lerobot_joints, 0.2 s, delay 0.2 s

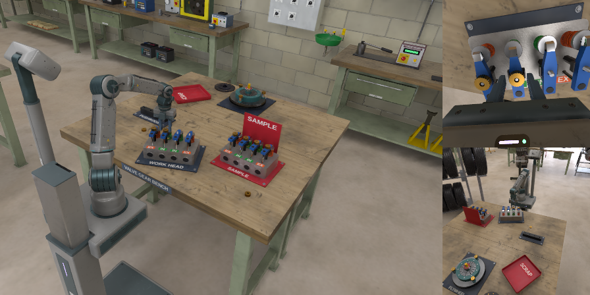R joints -43 25 -46 98 19 65 -28, 542 73 1133, -1 -1 -100, 34 -94 0, 39. Torso joints 590. Base. Camera -642 -957 2050, 73 41 -55, 53 -85 6
{"j1.pos": -43.3, "j2.pos": 25.4, "j3.pos": -45.7, "j4.pos": 98.1, "j5.pos": 19.2, "j6.pos": 65.5, "j7.pos": -27.9, "grip.pos": 36, "t1.pos": 590.1, "forward.pos": 0.0, "left.pos": 0.0, "turn_left.pos": 0.0}

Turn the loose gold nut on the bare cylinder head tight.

{"j1.pos": -35.4, "j2.pos": 22.8, "j3.pos": -34.4, "j4.pos": 98.4, "j5.pos": 13.5, "j6.pos": 63.6, "j7.pos": -67.2, "grip.pos": 36, "t1.pos": 590.1, "forward.pos": 0.0, "left.pos": 0.0, "turn_left.pos": 0.0}
